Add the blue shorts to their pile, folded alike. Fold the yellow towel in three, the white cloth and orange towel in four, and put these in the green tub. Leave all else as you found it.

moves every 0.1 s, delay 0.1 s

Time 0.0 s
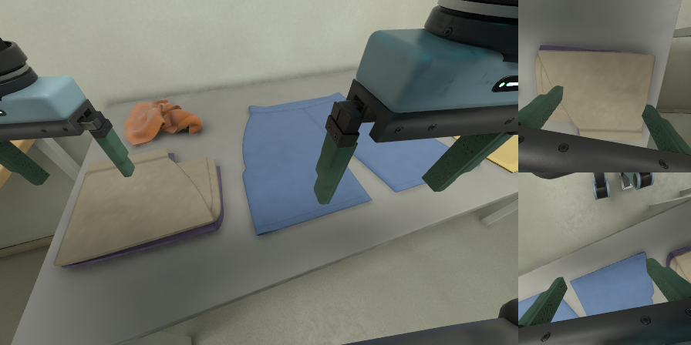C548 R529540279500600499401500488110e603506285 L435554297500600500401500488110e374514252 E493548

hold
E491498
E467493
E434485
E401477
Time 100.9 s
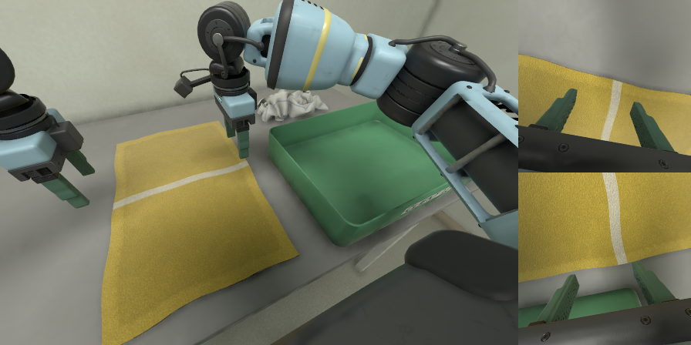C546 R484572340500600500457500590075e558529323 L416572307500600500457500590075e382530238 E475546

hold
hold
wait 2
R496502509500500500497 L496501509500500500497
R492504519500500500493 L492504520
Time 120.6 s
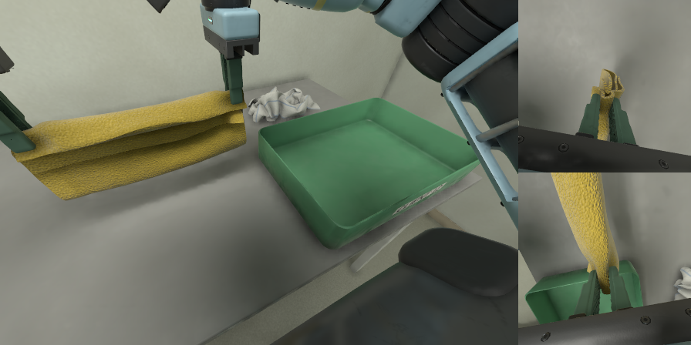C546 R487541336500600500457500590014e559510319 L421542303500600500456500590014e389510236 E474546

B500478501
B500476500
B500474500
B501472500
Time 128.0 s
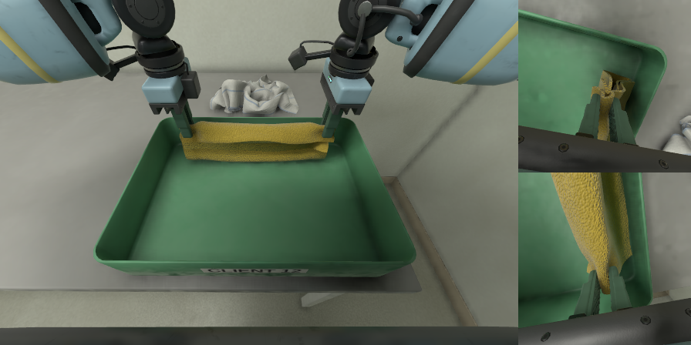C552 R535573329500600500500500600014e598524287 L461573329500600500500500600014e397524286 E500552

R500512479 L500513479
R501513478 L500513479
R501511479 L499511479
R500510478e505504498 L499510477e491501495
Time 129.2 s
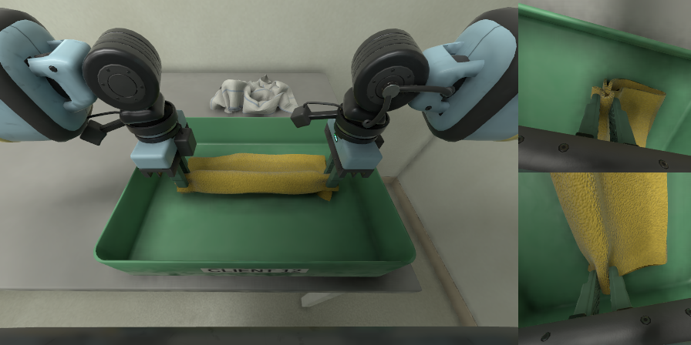C552 R535582308500600500500500600014e607527282 L461582308500600500500500600014e387527281 E500552

hold
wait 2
R501498502 L500498503
R501495505 L500496506
R500495508 L500496508
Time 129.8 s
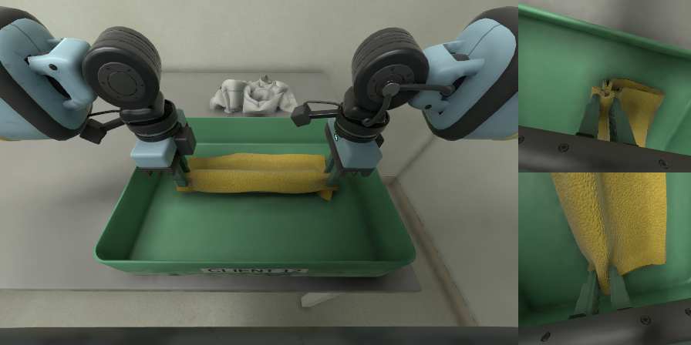C552 R535580309500600500500500600014e607527282 L461581310501600500500500600014e388527282 E500552

R500498510 L499498510
R500503512 L499502512
R500506512 L500505512
R500508511 L500508511
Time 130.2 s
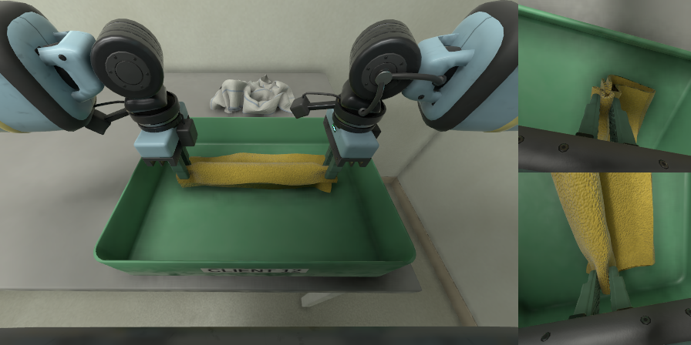C552 R535581314500600500500500600014e606527283 L461581314500600500500500600014e389528283 E500552

R500508510 L500508510e503499502
R500509509 L500509509e503501502
R501510508 L500510509
R501511508 L499512508
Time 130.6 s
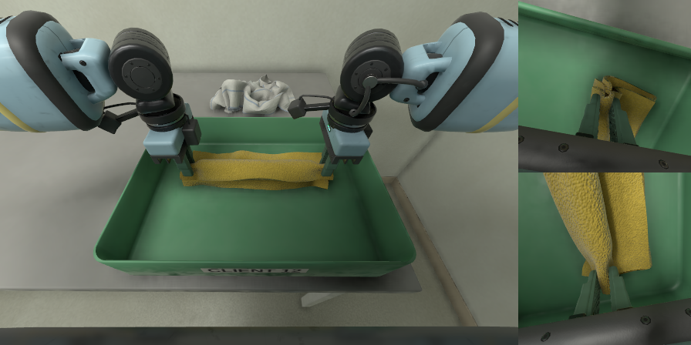C552 R535585318499600500500500600014e604530284 L461585319501600500500500600014e391529284 E500552

R500513507 L499512506
R500513504 L499512504
R501512502 L499512503
R501511501
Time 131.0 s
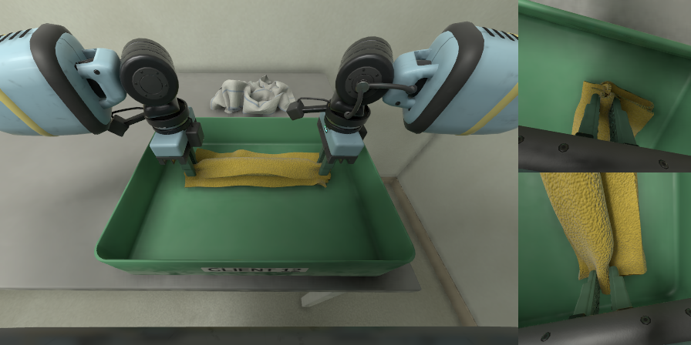C552 R535587320499600501500499600014e604531285 L461588320501600500500500600014e391531285 E500552

hold
hold
R502504499 L499501501
R502498498 L499497500
R501499497 L499498497
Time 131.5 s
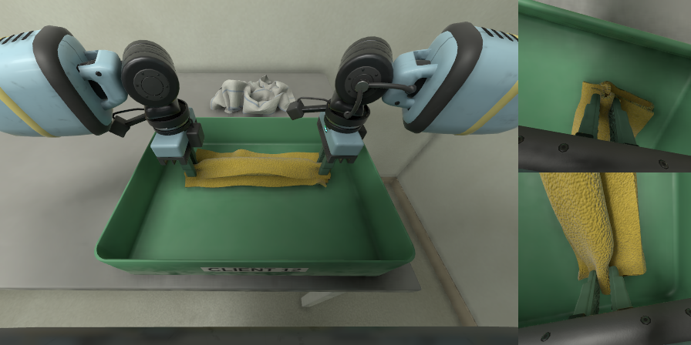C552 R535586319499600500500500600014e604530285 L461587320501600500500500600014e391531284 E500552

R501501495 L499500494500500501500
R501502491 L499501491
R501503488 L499502489
R500504488 L499503488
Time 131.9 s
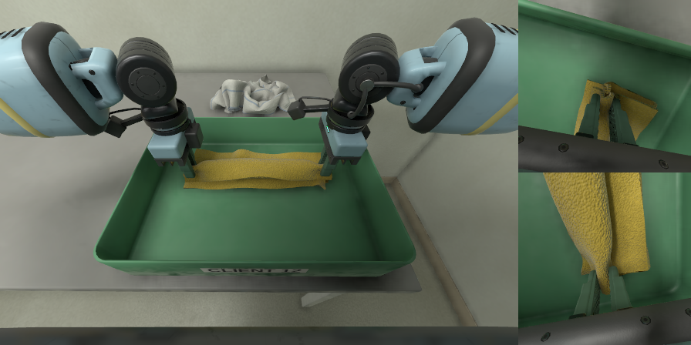C552 R535586316499600500500500600014e605530284 L461587317500600500501500600014e390530284 E500552

R500504488 L499503488
R500504488e502496498 L500503488
R500504487e503497498 L500503487e497497497
R501504487 L500503487
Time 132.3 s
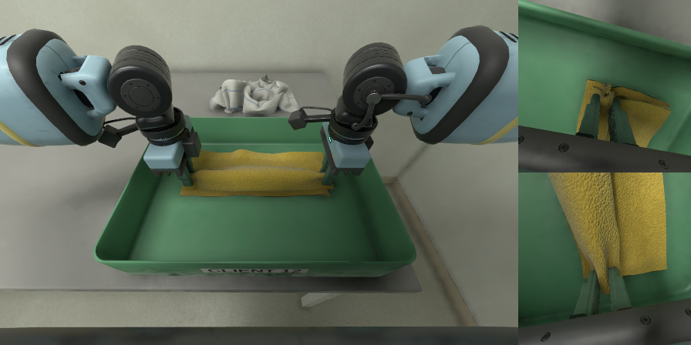C552 R535587311500600500500500600014e607529283 L461588312500600500500500600014e388530282 E500552

R501504488 L500503488
R500504489 L500504488
R500504489 L500503489
R500503491 L500502491
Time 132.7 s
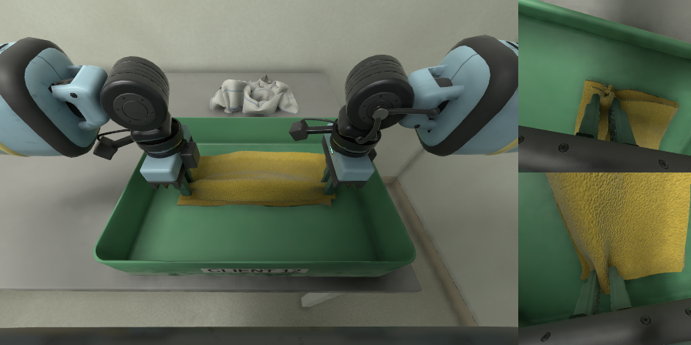C552 R535588306500600500500500600014e608530282 L461589307500600500500500600014e387531281 E500552

R500502493 L500501493
hold
hold
hold
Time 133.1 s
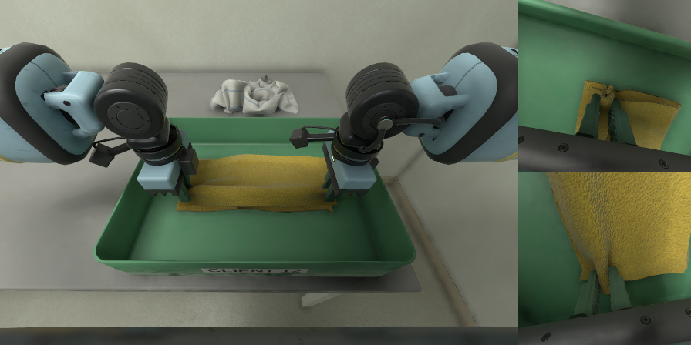C552 R535589304500600500500500600014e609531282 L461589304500600500500500600014e386531281 E500552

hold
R500501500500500500510 L500502500500500500510
R500502500500500500515 L500502500500500500515
R500503499 L499502499
R500503499500500500509 L500503499500500500509
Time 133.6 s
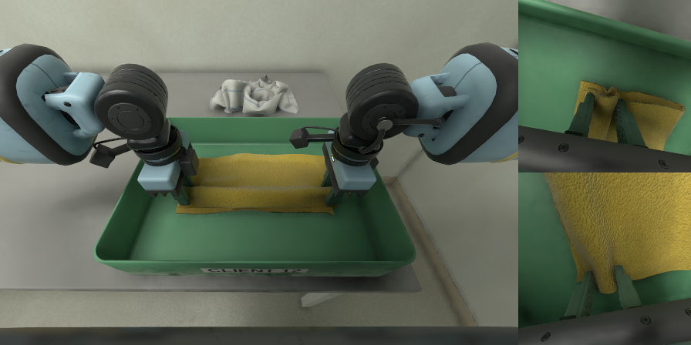C552 R535590304500600500500500600029e609531282 L461590304500600500500500600029e386531281 E500552

R500503499 L500503499
R500502499500500500510 L500502499500500500510
R500502499 L500502499
R500502500500500500509 L500503500500500500509
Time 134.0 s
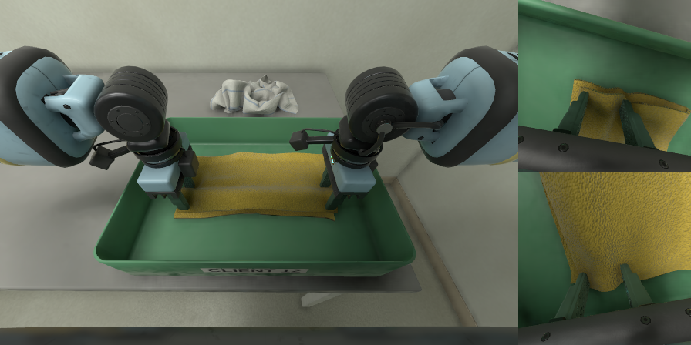C552 R535590303500600500500500600047e609531282 L461590304500600500500500600047e386531281 E500552

R500502499 L500503499
R500502499500500499508 L500502499499500501508
L500502499
L500502500500500500500
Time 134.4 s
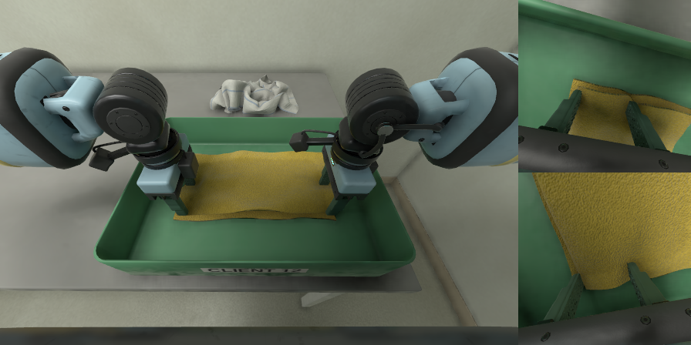C552 R535590303500600500500500600064e609531282 L461590303500600500501500600064e386531281 E500552

R500501500
R500500500 L500500500
R500494500 L500495500
R500487500499500500503 L500487500500500500503
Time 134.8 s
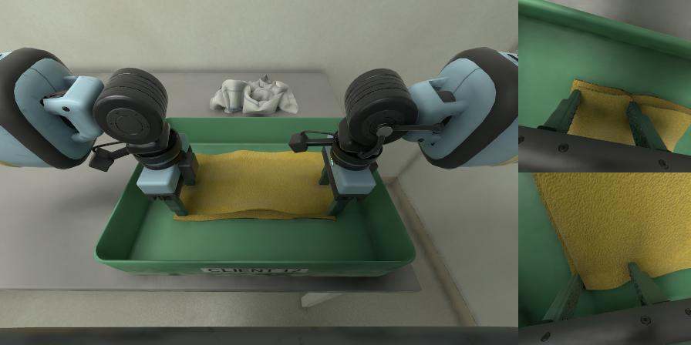C552 R535589302500600500500500600064e609531282 L461589303500600500501500600064e386531281 E500552

R500477500 L500477500
R500468500 L500468500
R500460502e499479497 L500460502e503477497
R500457505500500500500e497477497 L501456505
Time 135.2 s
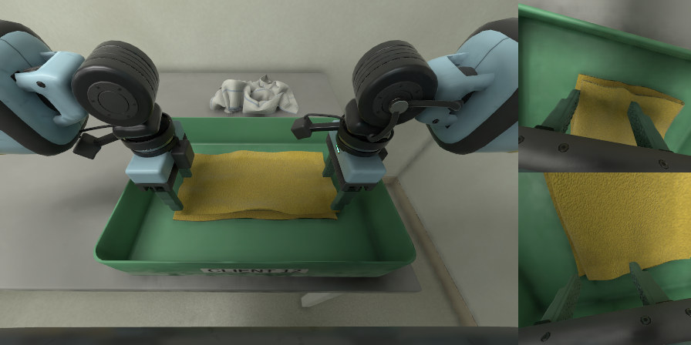C552 R535576303500600500500500600067e608524281 L461576303500600500500500600067e386524280 E500552

R500458510e495479498 L501458510
R500465514 L500465514
R500480510 L500481510
R500493504 L500493504
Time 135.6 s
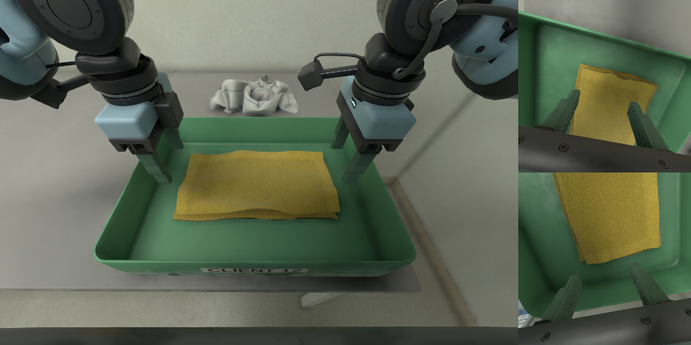C552 R535562307500600500500500600067e606517280 L461562308500600500500500600067e389517280 E500552

hold
hold
hold
B501503500
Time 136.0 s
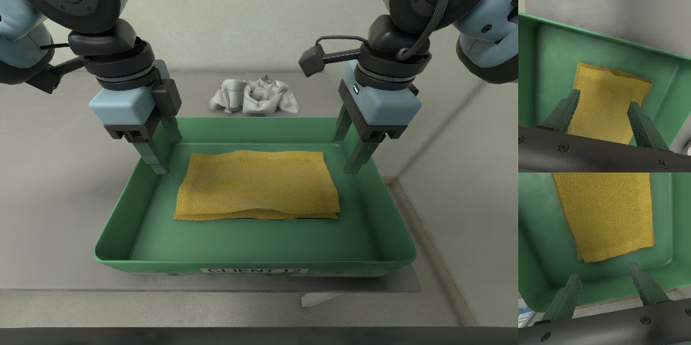C552 R535561307500600500500500600067e606517280 L461562308500600500500500600067e389517280 E500552

B503507500
B506512500
B508517500
B510521500
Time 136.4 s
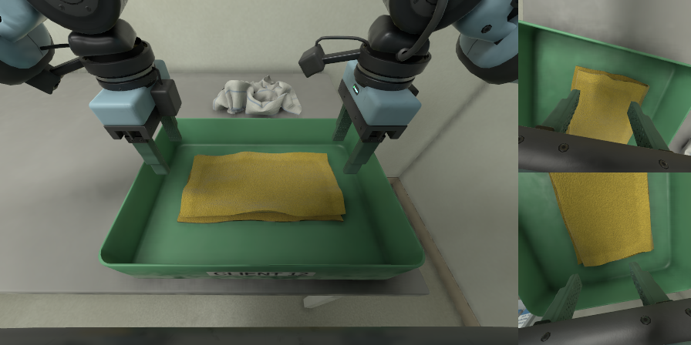C552 R535562307500600500500500600067e607517280 L461562308500600500500500600067e390517279 E500552

B512525500
B514529500
B516532500
B517534500
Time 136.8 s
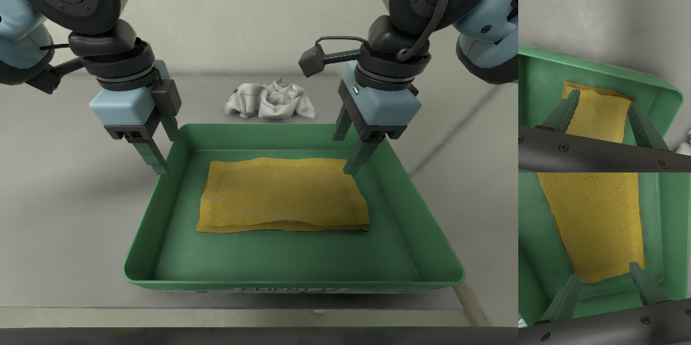C552 R535561307500600500500500600067e608517279 L461562308500600500500500600067e391517279 E500552

B518536500
B518537499
B518537499
B518537500
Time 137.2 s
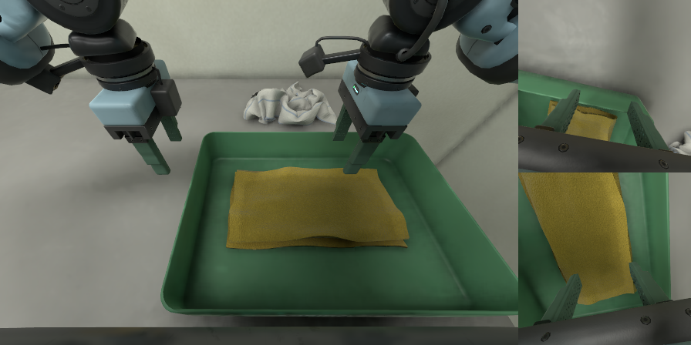C552 R535561307500600500500500600067e608517279 L461562308500600500500500600067e391517279 E500552

B518537500
B517535500
B516534500
B515531500
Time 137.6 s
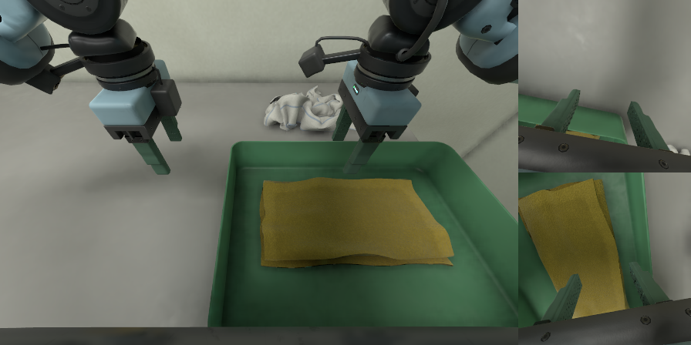C552 R535561307500600500500500600067e608517279 L461562308500600500500500600067e390517279 E500552

B513527500
B511523500
L501500500 B509519500
B508515500
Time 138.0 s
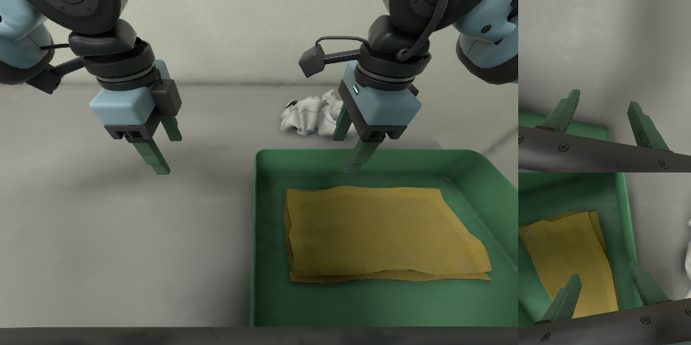C552 R535561307500600500500500600067e606517280 L461562308500600500500500600067e389517280 E500552

B505511500
B503506500
hold
hold
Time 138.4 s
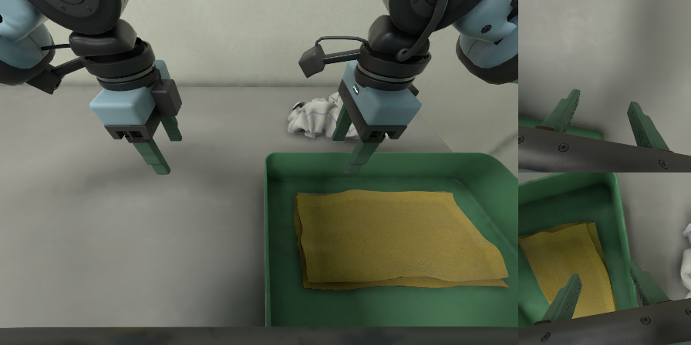C552 R535561307500600500500500600067e606517280 L461562308500600500500500600067e389518280 E500552

hold
hold
hold
R504497503500496500500 L499498500500496500500
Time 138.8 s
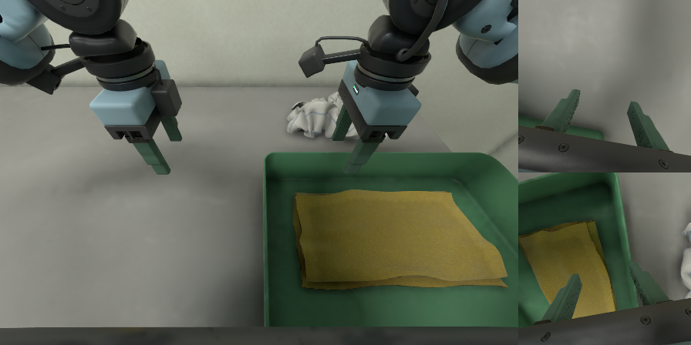C552 R535561307500600500500500600067e606517280 L461562308500600500500500600067e389517280 E500552

R509493508500491499497 L499496499500491499500
R513489512501487498500 L498494499501487498500
R514487514501485498500 L497493498501484498500
R515486516501483498500 L496492498501483498500
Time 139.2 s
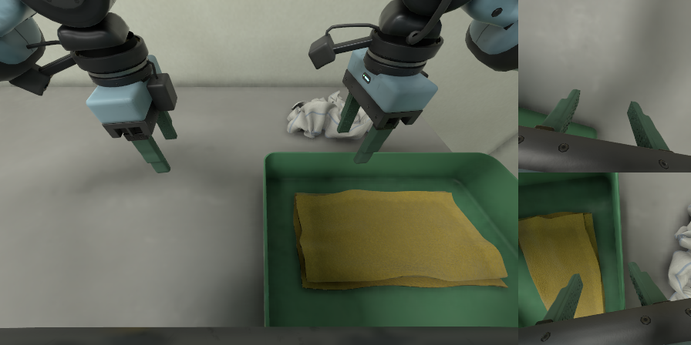C552 R539557312502600501483500599064e607517280 L460559307502600501482499598067e387517278 E500552

R516487517501482498500 L496493498500483498500
R515488518501482498500 L496493498500483498500
R515489518501483498497 L496493498501482498503e495493493
R514491518501483498500 L496493498501482498500
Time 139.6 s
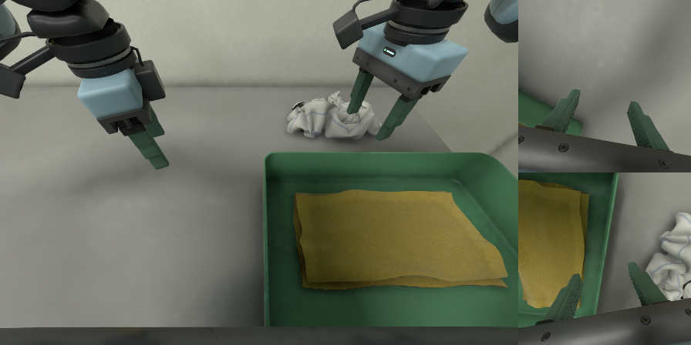C552 R547552320504600503455499589061e607517279 L458556307505600504454499589070e385515276 E500552

R513493519501482498500e498496500 L495494498500483498500
R512495519501482498500e498493499 L495494499500483498500
R511496519501483498500e498491498 L495495499501483498500
R511497520502483498500e498494499 L495495498501483499500
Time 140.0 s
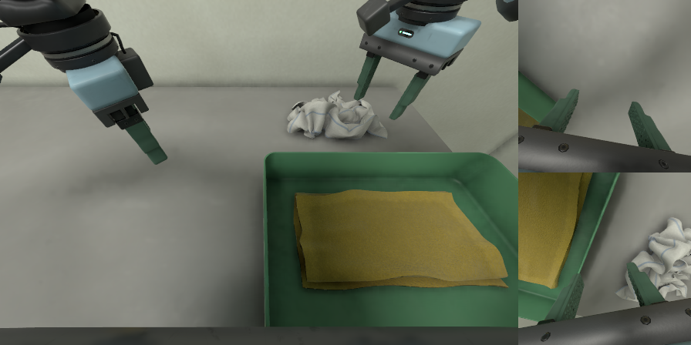C552 R552549329505600505434500575061e607514279 L456553306506600506433500575070e382513273 E500552

R510499520502482498500 L494495498501483499500
R510500520502482498497 L494495498501482499500
R509500521503483499500 L494495498502482499500
R509500522503483499500 L493495498502483499500
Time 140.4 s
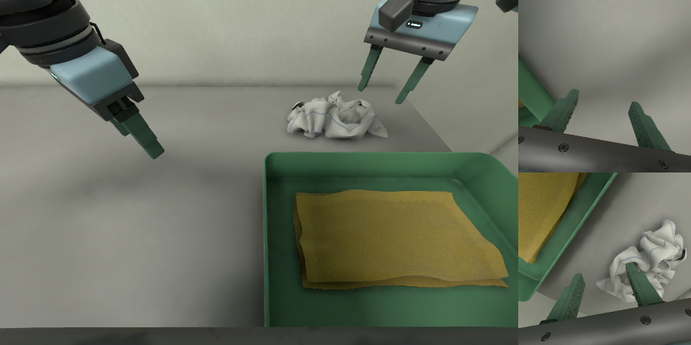C552 R556549338505599510416499555058e606515279 L453551305506599510416499554070e380512270 E500552

R509501522503483499500 L493496498502483499500
R508501523503482498500 L492497498501483500500e495494492
R508502523503482498500 L492496498501483500500
R507502523503483499500 L492496498502483499500
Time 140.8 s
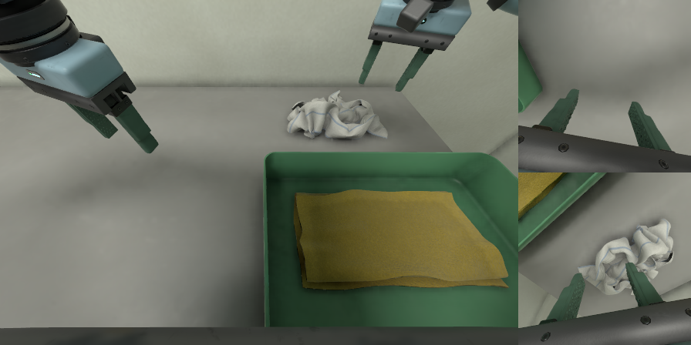C552 R559549346504599515406499534058e604516281 L450550304504599513406499534070e378510267 E500552

R507503524503483499497 L492497498502483499500
R506503525503483499500 L491497498502483499500
R506504524503483499500 L491497498502483499500e496505498
R504503520502486499500 L493498499501486500500e497507501
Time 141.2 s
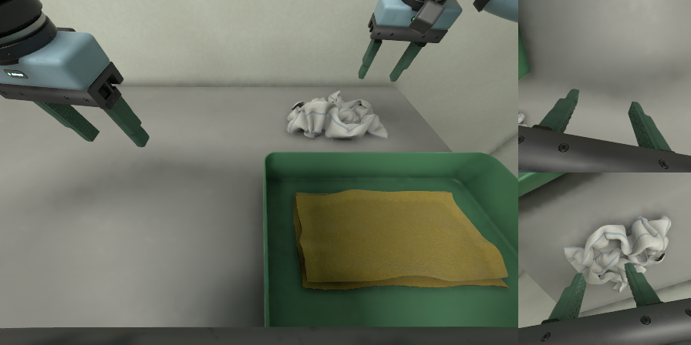C552 R563551358501598520400499507055e601518283 L446548303501599517400500506070e375510264 E500552

R502502513502491499500 L496499499501491500500e499503500
R501502507 L498499500e499499498
R501500502501499500500 L499499500500499500500
L500500500
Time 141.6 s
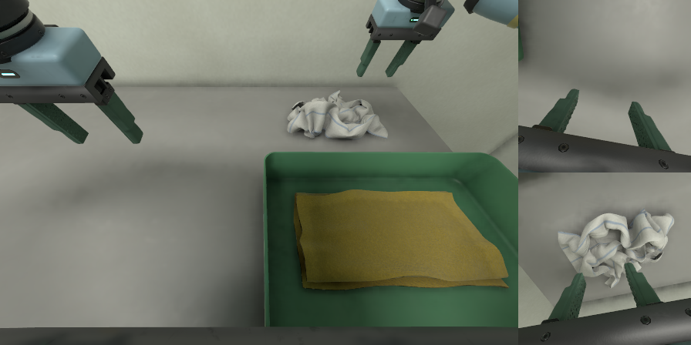C552 R563552360500598521400500501055e600519284 L445548303500598518400500500070e375511264 E500552

hold
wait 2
E493495
E473484
E451471
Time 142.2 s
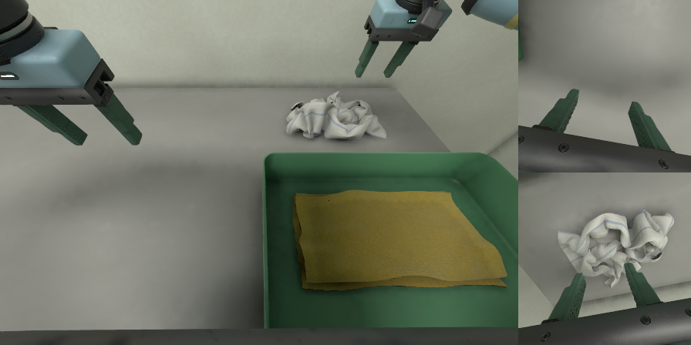C551 R559552362499598521400500498055e598519287 L443548301500598517400500498070e374511260 E498550

E442465
E454472
hold
hold
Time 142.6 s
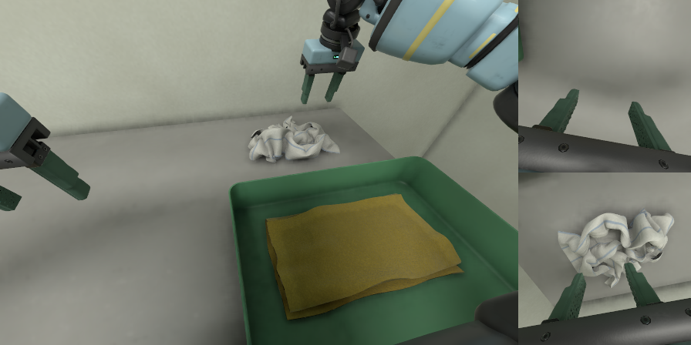C543 R530555370495598521403500477055e584522305 L429551287496598517403500477070e370514232 E486543

hold
hold
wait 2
R511506501499500500497
R522513502498500499500
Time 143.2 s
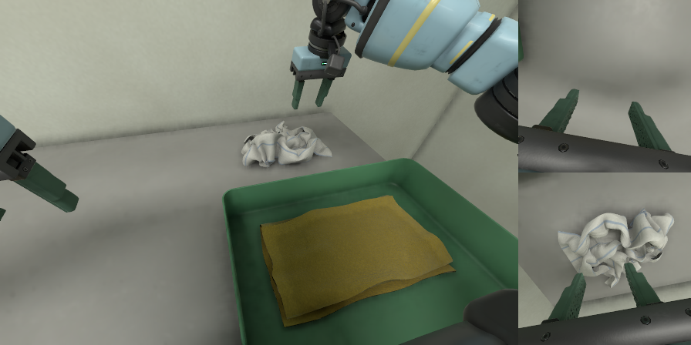C543 R531555370495598520403500477051e585522306 L429551286496598517403500476070e371514231 E486543

R531521503497500499495
R533527503496499499490
R530533502496499499500
R524536501496500499496
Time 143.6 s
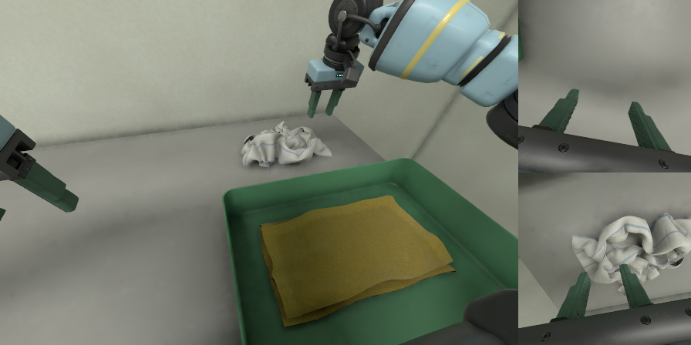C543 R543565371496599516403500476042e593528304 L429551286496598517403500476070e370514231 E486543

R518539501496500499500
R514540501496500499500e507515499
R508534500497500499500e503511500
R504525499498500499500
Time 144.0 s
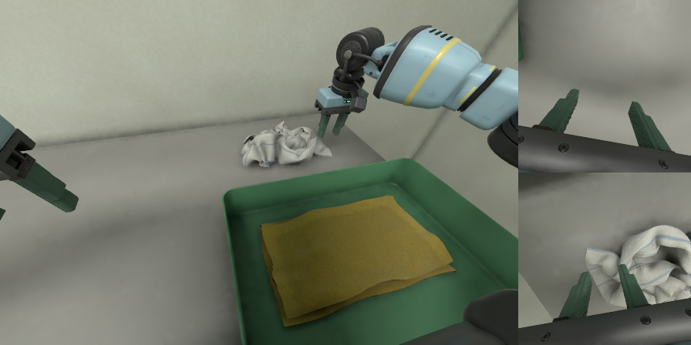C543 R550581371498599510403500476038e596534304 L429551286496598517403500476070e370513231 E486543

R501512500499500500500
R501505500
hold
hold
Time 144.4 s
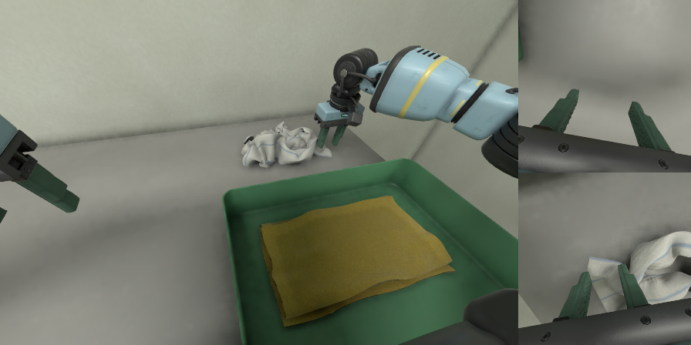C543 R551586371498600508403500476038e596536304 L429551287496598517403500476070e370514231 E486543

hold
R500502501499504500500
R501505502498508500497
R502507503497511500500
R502508504497513500500
